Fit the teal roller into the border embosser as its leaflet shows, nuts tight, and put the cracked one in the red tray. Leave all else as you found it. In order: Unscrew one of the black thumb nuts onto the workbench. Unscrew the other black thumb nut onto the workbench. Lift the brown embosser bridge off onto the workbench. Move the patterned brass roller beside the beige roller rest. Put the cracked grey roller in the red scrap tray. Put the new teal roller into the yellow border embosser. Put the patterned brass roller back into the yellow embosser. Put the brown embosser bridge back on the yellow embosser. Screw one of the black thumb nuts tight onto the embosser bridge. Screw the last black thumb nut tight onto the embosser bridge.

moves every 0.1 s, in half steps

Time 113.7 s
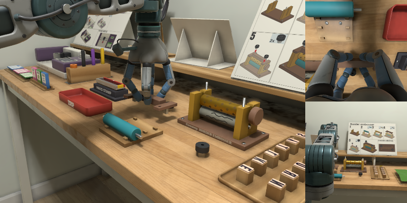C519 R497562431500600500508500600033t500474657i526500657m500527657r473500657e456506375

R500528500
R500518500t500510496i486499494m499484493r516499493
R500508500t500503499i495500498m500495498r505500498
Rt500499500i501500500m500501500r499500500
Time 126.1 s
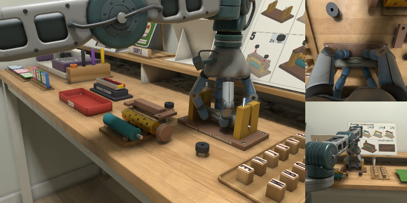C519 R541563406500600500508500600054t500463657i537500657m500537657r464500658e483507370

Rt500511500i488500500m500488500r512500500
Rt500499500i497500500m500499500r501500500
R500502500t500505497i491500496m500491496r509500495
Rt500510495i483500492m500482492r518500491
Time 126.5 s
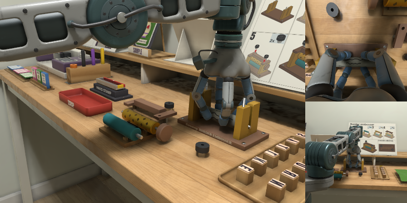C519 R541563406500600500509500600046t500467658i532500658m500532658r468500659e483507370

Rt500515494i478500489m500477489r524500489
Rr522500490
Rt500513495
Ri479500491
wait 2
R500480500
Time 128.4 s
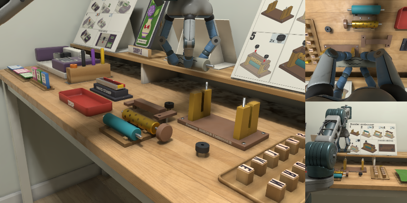C519 R520532417501600500509500600042t500469656i530500657m500530657r470500657e466477372

R400504549
R399506551500502503500
R397508549
R400510549
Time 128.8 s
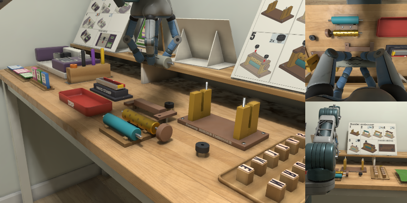C519 R496533428501600500510500600042t500469656i530500657m500530657r470500657e455478373

R400512549
R399514551
R400514549
R401516548
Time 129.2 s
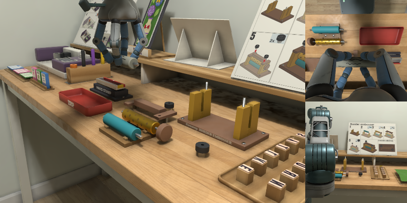C519 R475536439500600500510500600042t500469656i530500657m500530657r470500657e445480377

R403518549
R406520546
R414520543
R432520532
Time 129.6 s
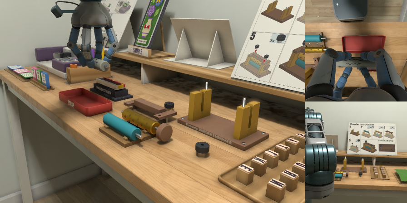C519 R455540449500600500510500600042t500469656i530500657m500530657r470500657e436484383

R453520522
R476514511
R492508503
R499504501
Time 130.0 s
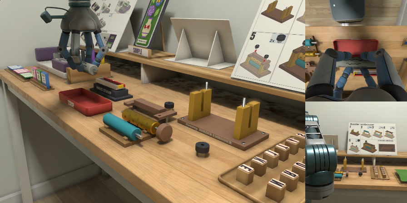C519 R448543452500600500510500600042t500469656i530500657m500530657r470500657e433487385

hold
hold
hold
hold
R497514497
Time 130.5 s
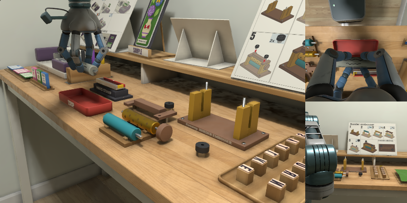C519 R448543452500600500510500600042t500469656i530500657m500530657r470500657e433487385

R494532495
R493554493e480554495
R494568495500498500500
R496572496
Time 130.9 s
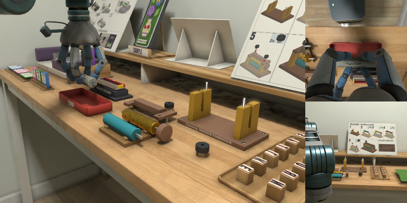C519 R447554451500600500509500600042t500469656i530500657m500530657r470500657e430497384

R499566499
R500552500
R500536500
R500524500
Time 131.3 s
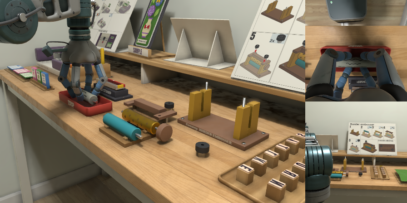C519 R447565451500600500509500600042t500469656i530500657m500530657r470500657e429509385

R500516500t500509496i484499493m499484493r516499493
R500508500t500503499i494500498m500494498r506500498
Rt500499500i501500500m500501500r499500500
Rt500497500i503500500m500503500r497500500
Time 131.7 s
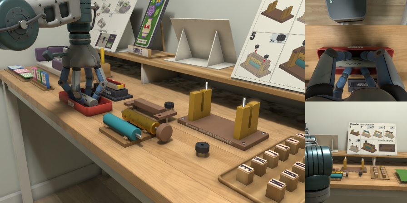C519 R447567451500600500509500600043t500469656i531500657m500531657r469500657e429511385

Rt500497500i503500500m500503500r497500500
hold
Rr498500500
Rt500499500i501500500m500501500r499500500
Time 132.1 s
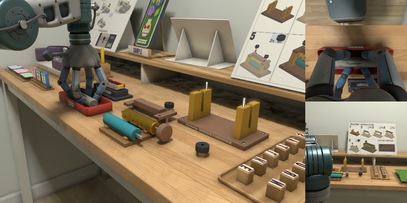C519 R447567451500600500509500600050t500465656i534500657m500534657r466500657e429511385

hold
hold
Rt500501500
R500490500
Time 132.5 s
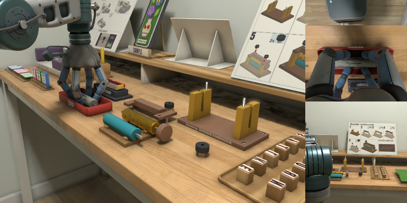C519 R447567451500600500509500600051t500465656i535500657m500535657r465500657e429511385

R500470500
R507450493t500497500i503500500m500503500r497500500
R516436480t500496501r496500500
R531436461i503500500m500503500
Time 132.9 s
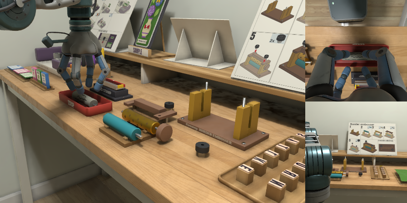C519 R449556448500600500509500600056t500463657i537500657m500537657r463500657e429502383

R547444440
R558454425
R563464420t500499500m500501500
R565472418
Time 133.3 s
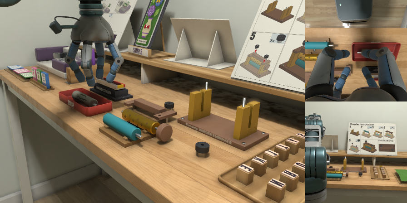C519 R460548434500600500509500600058t500462657i538500657m500538657r462500657e432492373

R566478417
R566482417
R566486417
R563492420
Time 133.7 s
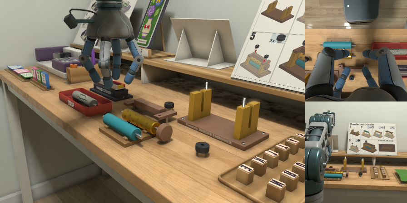C519 R476544414500600500509500600059t500461657i538500657m500539657r461500657e436487362

R561498423
R550504437
R536510455
R522510474
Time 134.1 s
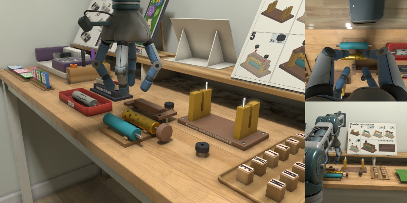C519 R486545402500600500509500600059t500461657i538500657m500539657r461500657e440488355

R509508487
hold
hold
hold
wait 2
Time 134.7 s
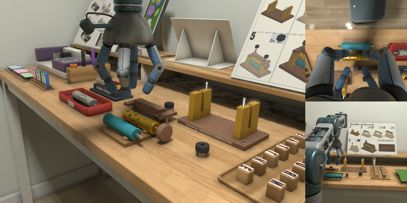C519 R486545401500600500509500600059t500461657i538500657m500539657r461500657e441489354

hold
R500506500
R500520500e497520500
R500534500e497534500
R500542500e499542499
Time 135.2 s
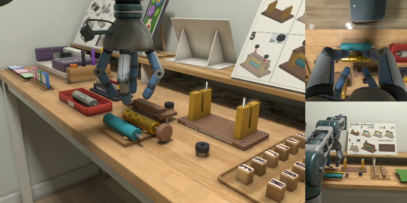C519 R486550401500600500509500600059t500461657i538500657m500539657r461500657e441493354

R501538499e499540499
R500528500e499528499
Re500512500
R500502500
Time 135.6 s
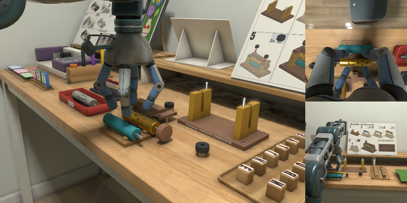C519 R486556401500600500509500600059t500461657i538500657m500539657r461500657e440499354

hold
hold
hold
R500480500
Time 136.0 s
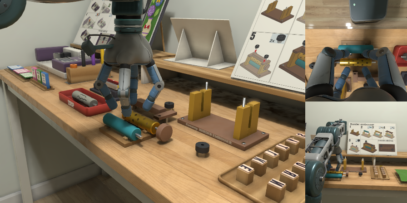C519 R486556401500600500509500600059t500461657i538500657m500539657r461500657e440499354

R500460500
R500446500
R500444500
hold
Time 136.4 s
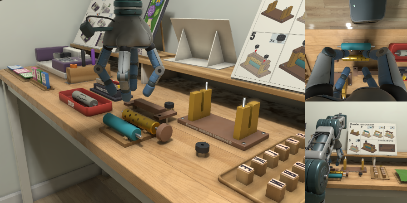C519 R486545401500600500509500600059t500461657i538500657m500539657r461500657e440489353

R499496501
R500508500
R500506500
R500504500
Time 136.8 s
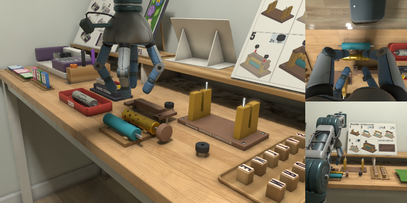C519 R486545401500600500509500600059t500461657i538500657m500539657r461500657e441489353

hold
hold
hold
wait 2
Re484498499
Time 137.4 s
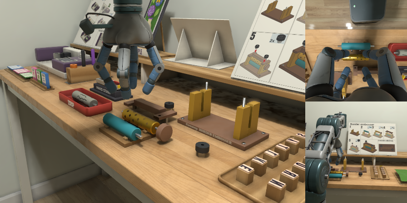C519 R486546401500600500509500600059t500461657i538500657m500539657r461500657e441489353

Re472500501
Re470498503
Re473502505
hold
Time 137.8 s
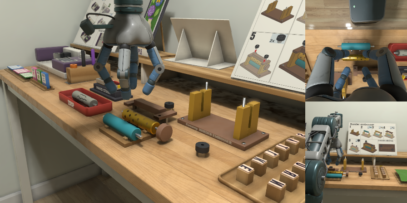C519 R486546401499600500509500600059t500461657i538500657m500539657r461500657e435489354

Re479500508
Re476500511
Re474482511
Re487470505
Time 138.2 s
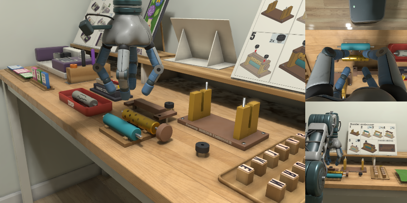C519 R486546401499600500509500600059t500461657i538500657m500539657r461500657e432486355

Re499468499
R501500501e504456496
Re505456494
Re505454491
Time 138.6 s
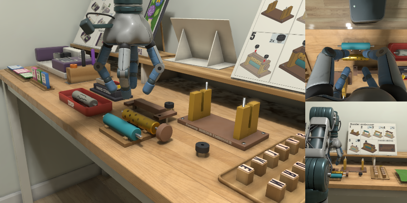C519 R486546401500600500509500600059t500461657i538500657m500539657r461500657e432478354

Re508458494
Re508464497
R493508496e500474494
R482524487e487484488
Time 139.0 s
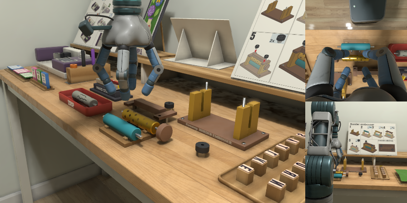C519 R486546401500600500509500600059t500461657i538500657m500539657r461500657e433471352

R478546480
R478566480
R484570488
R493558496
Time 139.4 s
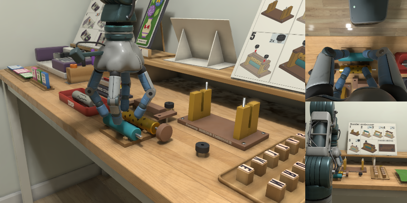C519 R481560397500600500509500600059t500461657i538500657m500539657r461500657e431471351

R499542499
R500532500
R500518500
hold
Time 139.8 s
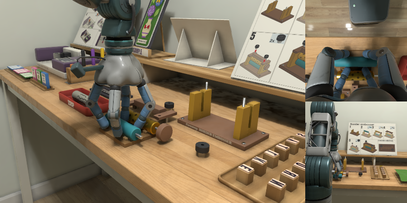C519 R481566397500600500509500600059t500461657i538500657m500539657r461500657e433472353

hold
Rt500507500i493500500m500494500r506500500
R500500500t500512500i489500500m500489500r511500500
Rt500512500i489500500m500489500r511500500
Rt500499500i501500500m500488500r511500500
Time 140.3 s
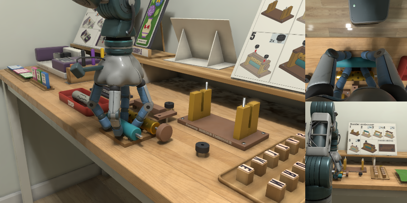C519 R481566397500600500509500600046t500468658i533500658m500533657r468500657e433472352

Rt500504498i494500498m500495498r505500498
Rt500511495i485500494m500487494r513500494
Rt500516493i477500490m500482490r519500490
Rt500516493i476500489m500479490r521500490
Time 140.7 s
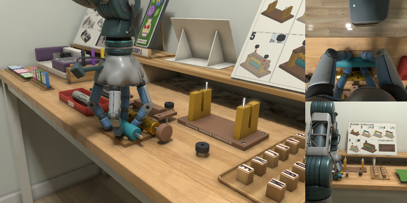C519 R481566397500600500509500600043t500469657i532500658m500530657r470500657e433472352

hold
hold
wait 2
R500482500
R501464501
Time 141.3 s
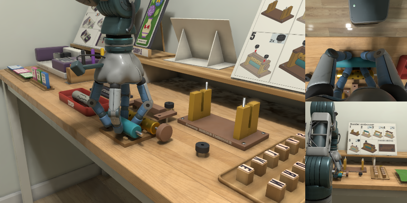C519 R481564397500600500509500600041t500469657i531500657m500530657r470500657e432472352

R511444502
R527432503
R553430508
R576438513
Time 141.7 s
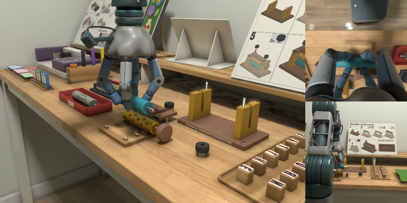C519 R489550398500600500509500600041t500469657i531500657m500530657r470500657e434470352

R590448515e563526529
R595456515
R598462514i478499490m501480490r520499490
R598468517i478499490m501480490r520499490
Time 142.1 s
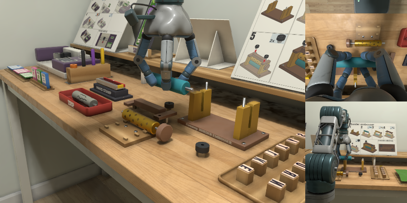C519 R510540401499600500509500600041t500469657i531500657m500530657r470500657e449476359

R594476516i478499490m501480490r520499490
R590482515t500514495i478499490m501480491r520499491
R580488514i478499490m501480491r520499491
R567494513i478498490m501480491r520498491
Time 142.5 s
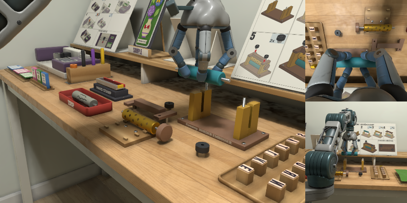C519 R528537404499600500509500600041t500469657i531500657m500530656r470500656e465483369

R560496509t500515494i478498490m501480491r520498491
R557502506i478498490m501480491r520498491e532480548
R551514509i478498490m501480491r520498491e515464560
R537526513i478498490m501480491r520498491e513488550
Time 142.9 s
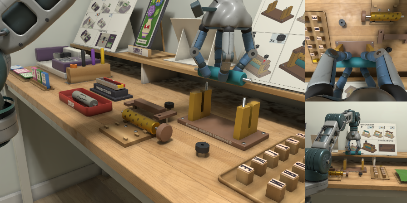C519 R539538407499600500508500600041t500469657i531500657m500530656r470500656e472483379

R521544503i478498490m501480491r520498491e509508517
R507554495i478498490m501480491r520498491e496498499
R497542500i477498490m502480491r520498491e494492497
R499530504i477498490m502480491r520498491e494496500
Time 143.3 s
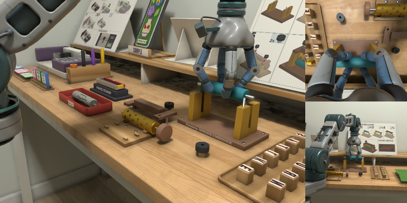C519 R541548406500600500509500600041t500469657i531500657m500530656r470500656e474483381

R501528499i477498490m502480491r520498491e497500500
R500522500i477498490m502480491r520498491
R497512500i477498490m502480491r520498491
Ri477498490m502480491r520498491
